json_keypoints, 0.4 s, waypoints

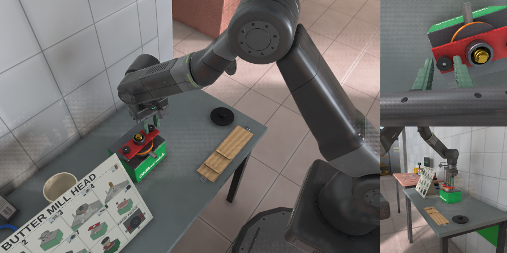R 659 36 145, 0 1 -100, 35 94 0, 31. Base. Camera 283 482 868, 29 -55 -78, -87 -50 3
{"arm": {"points": [659.4, 35.9, 265.2, 650.2, 12.8, 145.1, 668.2, 60.2, 145.3]}, "base": [0.0, 0.0, 0.000]}

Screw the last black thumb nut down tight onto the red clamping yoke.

{"arm": {"points": [660.6, 36.6, 265.8, 657.1, 11.5, 145.8, 662.7, 61.8, 145.8]}, "base": [0.2, 0.2, 0.000]}
